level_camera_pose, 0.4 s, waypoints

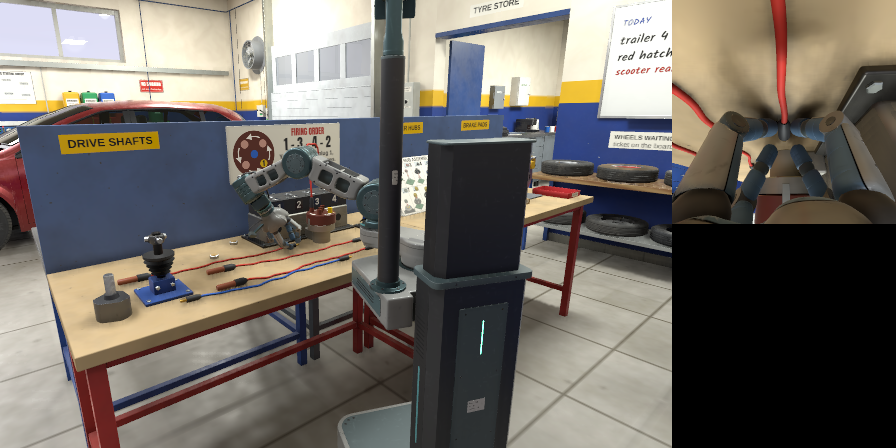R -177 473 1518, 46 82 34, 6 -41 91, 30, tips 0 -24 157, 24 0 157, 0 25 157, -25 0 157. Base. Camera 500, 0 26 97, 100 1 0
R456618629546582534506459591030t500500500i500500500m500500500r500500500 B500500500

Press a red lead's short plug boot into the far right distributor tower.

R456619630546583533506460591027t500501500i499500500m500499500r503500500
